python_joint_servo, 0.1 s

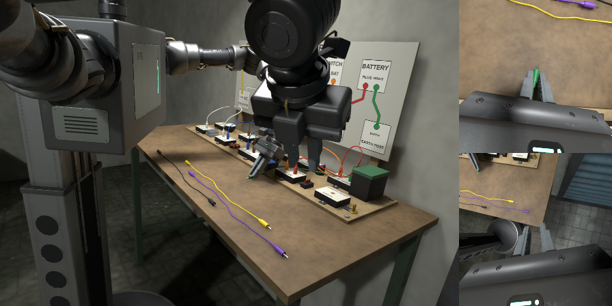R joints 129 71 -108 119 -66 24 88, 470 -346 274, 27 46 -85, 87 -50 0, 20. L joints 97 27 -127 95 -51 37 8, 439 192 20, -48 -28 -83, -50 87 0, 11. Torso joints 738. Base. Camera 371 -750 415, -2 94 -33, 100 5 6
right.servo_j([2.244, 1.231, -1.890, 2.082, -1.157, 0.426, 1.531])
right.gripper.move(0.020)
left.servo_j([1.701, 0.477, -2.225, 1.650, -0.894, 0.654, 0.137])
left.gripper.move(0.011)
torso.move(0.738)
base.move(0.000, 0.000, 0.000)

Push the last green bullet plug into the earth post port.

right.servo_j([2.245, 1.233, -1.890, 2.084, -1.157, 0.425, 1.531])
left.servo_j([1.731, 0.488, -2.212, 1.675, -0.911, 0.668, 0.151])
left.gripper.move(0.000)
